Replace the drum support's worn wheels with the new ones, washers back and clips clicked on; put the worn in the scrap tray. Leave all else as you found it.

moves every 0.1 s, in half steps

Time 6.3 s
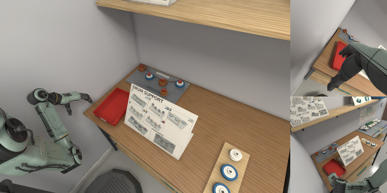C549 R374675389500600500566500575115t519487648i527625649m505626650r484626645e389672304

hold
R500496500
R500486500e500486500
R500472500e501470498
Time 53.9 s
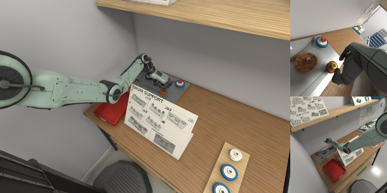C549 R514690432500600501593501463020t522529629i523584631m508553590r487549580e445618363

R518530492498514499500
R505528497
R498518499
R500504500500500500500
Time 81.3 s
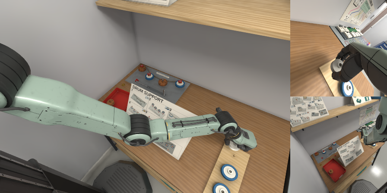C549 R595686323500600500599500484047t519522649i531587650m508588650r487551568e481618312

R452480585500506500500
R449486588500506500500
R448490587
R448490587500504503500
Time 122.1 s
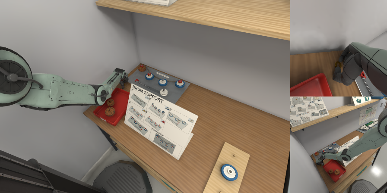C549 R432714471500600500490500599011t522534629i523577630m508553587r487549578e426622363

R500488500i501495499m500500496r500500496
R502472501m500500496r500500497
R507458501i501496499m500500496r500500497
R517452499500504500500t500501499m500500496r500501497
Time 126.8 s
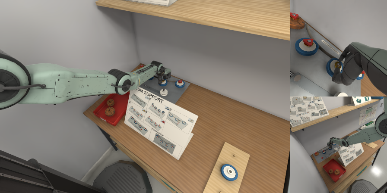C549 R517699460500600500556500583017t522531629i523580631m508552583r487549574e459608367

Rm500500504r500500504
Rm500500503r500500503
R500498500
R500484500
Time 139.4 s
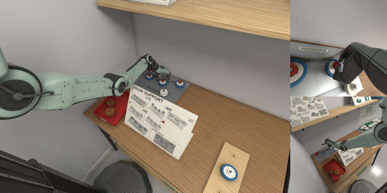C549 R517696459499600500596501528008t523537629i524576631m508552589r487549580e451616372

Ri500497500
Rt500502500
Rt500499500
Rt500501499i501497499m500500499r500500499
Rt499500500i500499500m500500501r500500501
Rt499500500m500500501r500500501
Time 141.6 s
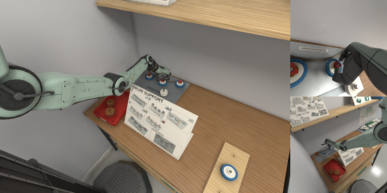C549 R517696459499600500596501528015t522532629i523581631m508551588r487549579e451616373

R494500498t500498499i500502500
R496510499
R498516499
R500512500
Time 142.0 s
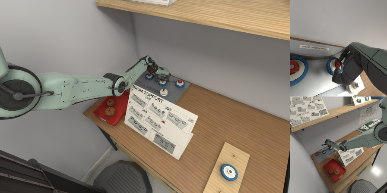C549 R516699459499600500596501528018t522530628i523583631m508553589r487549580e450616372

hold
hold
hold
Rt500501500i500498500
Rt500505500i500495500
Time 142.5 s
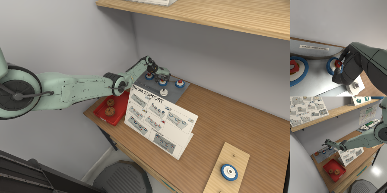C549 R516698459499600500596501528018t522530628i523583631m508553589r487549580e451616373

Ri500495500
Ri501495500
Ri500499500
Rt500499500i500497499
Rt500503498i501493497m500500497r500500497
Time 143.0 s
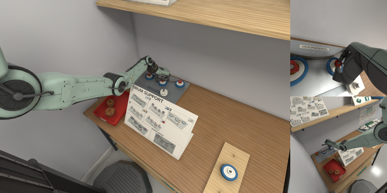C549 R516699459499600500596501528012t522534629i523578631m508553589r487549580e451616373

Rt501508496i502489495m500500496r500500496
Rt501509496i502489495m500500496
R498496499t501511497i502487495m500500496r500500497
R498494499m500500496r500500497
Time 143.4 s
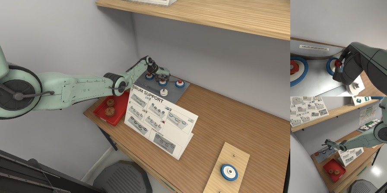C549 R516698459499600500596501528010t522535628i523577631m508553584r487549575e451616373

R498492499t501510496m500500496r500500497
R498490499m500500496r500500497
Ri503487493m500500496r500501497
hold
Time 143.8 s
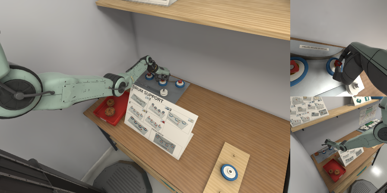C549 R516698459499600499596501528010t523536628i524577632m508553578r487549571e450617372

Rm500501497r500501497
R499492502
Rt500507497i501490495
Rt500502499i500496498m500499501r500500501
Rt500499500i500501500r500500502
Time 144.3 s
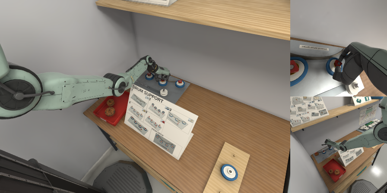C549 R516698458499600499596501528010t523536629i524577632m508554576r487550569e450617372

R500492500
Rt500499500i500502500
R500500500t500496500i500504499m500500504r500499503
Rt500493501i499506499m500500507r500499506
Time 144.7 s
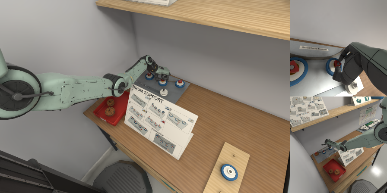C549 R516697459499600500596501528013t523534628i524580632m508553578r487550571e450617372

Rm500499508r500499506
Rt500497500m500500507r500499505
Rm500500505r500500503
R500496500r500500502
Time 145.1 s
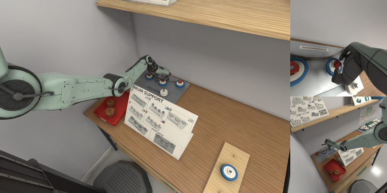C549 R516697459499600500596501528020t523529629i523584631m508552587r487548578e450617372

R500484500
R494470500m500500501r500500501
R479464503500506500500
R459468504498512499500t499500500
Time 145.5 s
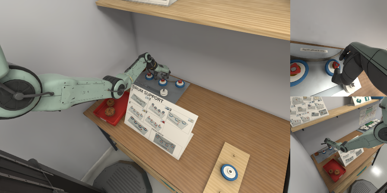C549 R514691459499600500597501526020t523529629i523584631m508552589r487549579e448619371

R435484502498518499500
R413504493500524500500
R407520482500526500500
R406526474499526502500
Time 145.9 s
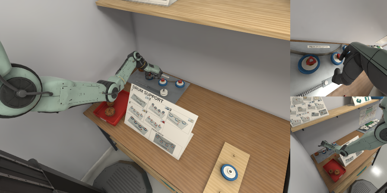C549 R497691457500600501600500510020t522529629i523584631m508552590r487549580e438624369

R407528467499526502500
R408530462497524500500
R410532461497524500500
R413534463499524502500
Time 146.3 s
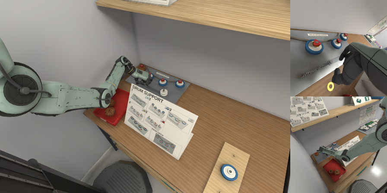C549 R479696451500600500600500493020t522529629i523584631m508552590r487549580e428630364

R429542469499520502500
R447548475499514502500
R471544485
R490536494499502502500
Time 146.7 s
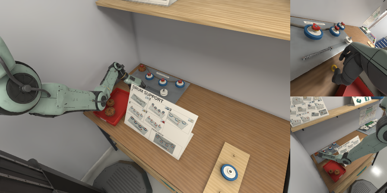C549 R465707444500600500598500480020t522529629i523584631m508552590r487549580e423632362

R497520500
hold
hold
hold
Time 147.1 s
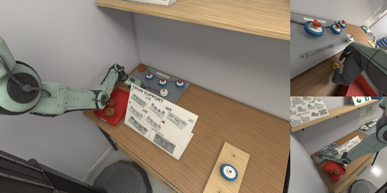C549 R464709444500600500598500480020t522529629i523584631m508552590r487549580e423631363

hold
R502510501
R502520501
R502522501
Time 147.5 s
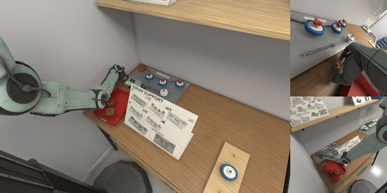C549 R464711444499600500598500480020t522529629i523584631m508552590r487549580e423631364

R500518500
R498510499
R498504499
Ri499500500
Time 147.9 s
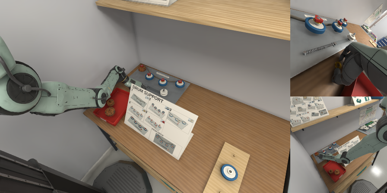C549 R464714445500600500598500480020t522529629i523584631m508552590r487549580e423630365

hold
Rt501502500i500498500
Rt500505500i500495500
hold
Rt500503500i501495500
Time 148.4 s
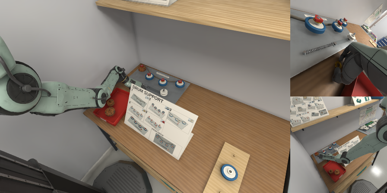C549 R464714444500600500598500480014t522533629i523580630m508552590r487549580e423630365

Ri500496501
Rt500501500i500496501
Rt500502500i500496501
Rt500503500i501495500
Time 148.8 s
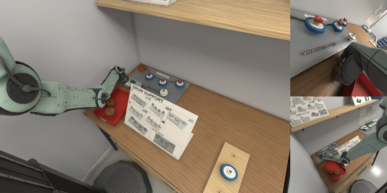C549 R464714444500600500598500480010t522534629i523576631m508552590r487549580e423630365

R500502500t500500499i500499499
Rt501502498i501497498m500500497r500500498
R500500500t500503498m500499496r500500496
R500488500t500504499i500496499m500500496
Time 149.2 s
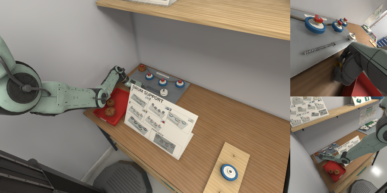C549 R464713444499600500598500480010t523535629i524576631m508552586r487549577e423630365

R500474500i500496499m500500496r500500496
R503462500500502500500m500500496r500500497
R511454499m500500496r500500497
R534450495500508500500m500500496r500501497
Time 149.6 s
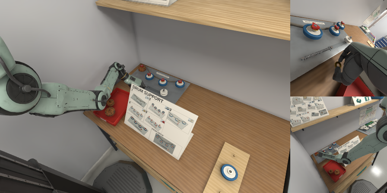C549 R466705444500600500598500478010t522535629i523576631m508552581r487549573e424632363

R557448489500514500500
R576452486498518499500m500501498r500501498
R587458486498520499500
R590462486500522500500m500501499r500501498
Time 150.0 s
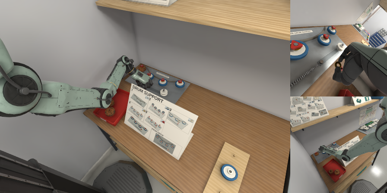C549 R483695441500600500593500464011t522535629i523576631m508553579r487550570e430630365

R590466483500522500500
R591470478498522499500
R590474476498522499500
R587480473500520500500
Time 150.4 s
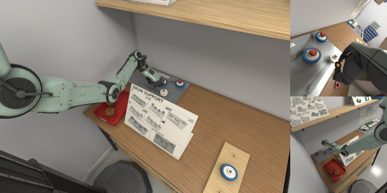C549 R501689437500600500587500451011t522535629i523576631m508553578r487551569e441624369

R580492472500518500500
R564510476498514499500
R543524484498508499500
R521532492
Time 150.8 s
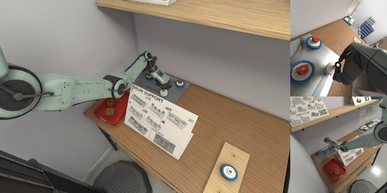C549 R516691432499600499581500442011t522535629i523576631m508553578r487551569e450618371

R505528497501502498500
R498518499
hold
hold
hold
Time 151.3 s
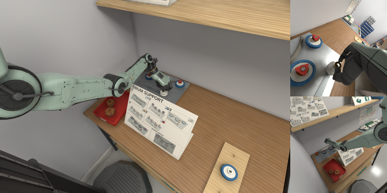C549 R516695432500600500581500441011t522535629i523576631m508553578r487551569e450617372

R498502499
R500504497
R500508497
R500512500
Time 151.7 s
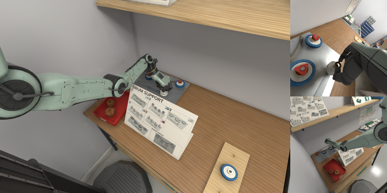C549 R516696431500600500581500441011t522535629i523576631m508553578r487551569e450617372

R500514500
R500512500
R500512500
R500512500
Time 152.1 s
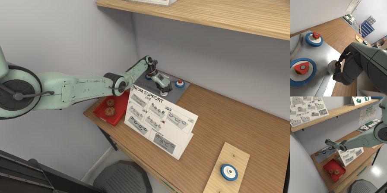C549 R516698431500600500581500441011t522535629i523576631m508553578r487551569e451616373

hold
R498502499
hold
hold
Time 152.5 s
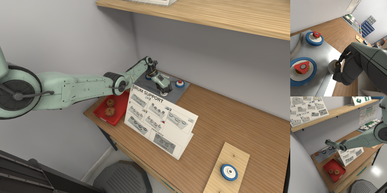C549 R516699431500600500581500441011t522535629i523576631m508553578r487551569e451615373

Rt500502499i501497499
Rt500501500i500499500
Rt500499500i500501500
R500500500
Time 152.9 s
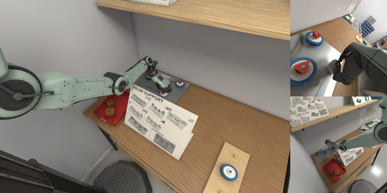C549 R516700431500600500581500441011t522534629i524576631m508553578r487551569e451616373

Rt500498500i500502500
Rt500496500i499505500m500499505r500499505
Rt500494501i499507500m500500507r500499506
Rt500496500m500499508r500499507
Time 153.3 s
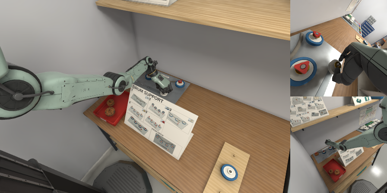C549 R516700431500600500581500441018t522530629i523581631m508552583r487550573e451615373

Ri500503499m500500506r500499506
Rt500500499
R500498500m500500502
R500486500r500500501
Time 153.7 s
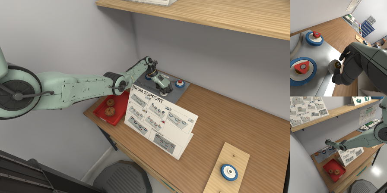C549 R516699431500600500581500441021t522528629i523584630m508552589r487549579e451615373

R500472500
R496458502500498500500
R488448505500496500500
R465450509500488500500
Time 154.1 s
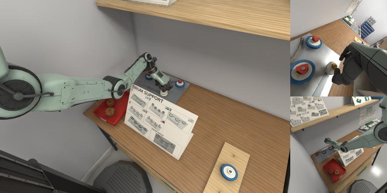C549 R515691432500600500582500442020t522528629i523584630m508552589r487549579e449620370

R444458515500482500500
R430478510498476499500
R425498504498470499500
R430520492499468502500
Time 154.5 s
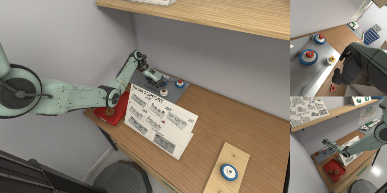C549 R501685434501600500591499458020t522528629i523584630m508552589r487549579e439629363

R438536483499468502500
R445552475500468500500
R453560472502470501500
R464566477502476501500
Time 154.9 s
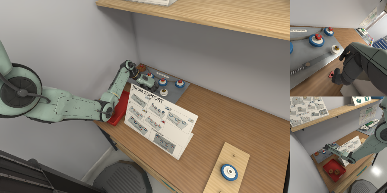C549 R488695429500600499598500481020t522528629i523584630m508552589r487549579e430639349

R479566484500484500500
R489552491500492500500
R497534497
R500516500
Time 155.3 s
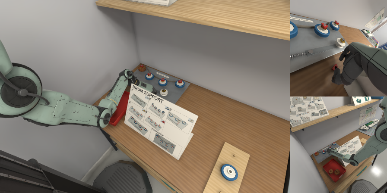C549 R485707427500600499599500489020t522528629i523584630m508552589r487549579e428641344

hold
hold
hold
hold
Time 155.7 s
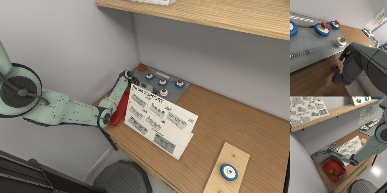C549 R485707427500600500599500489020t522528629i523584630m508552589r487549579e428641344

R500504500500496500500
R500506497500492500500
R501508496500492500500
R501510498500492500500
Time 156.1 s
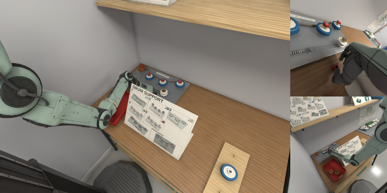C549 R485709426500600500600500494020t522528629i523584630m508552589r487549579e428642343

R501514498500494500500
R501520498500496500500
R500522500
R500518500
